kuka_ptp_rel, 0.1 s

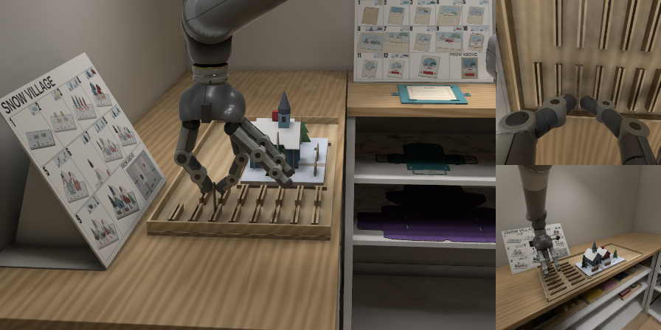R joints -48 64 -47 76 -111 -71 17, 678 244 79, 0 0 -100, -100 5 0, 4, tips 0 -15 176, 30 124 157, 0 12 178, -30 125 157. Torso joints 798. Base. Camera 524 1552 531, 7 -95 -31, -100 -7 -2

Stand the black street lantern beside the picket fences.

GRIP(0.4)
SET_thumb({thumb_x 0.0, thumb_y 2.3, thumb_z 0.0})
SET_middle({middle_x 0.0, middle_y -1.9, middle_z 0.1})
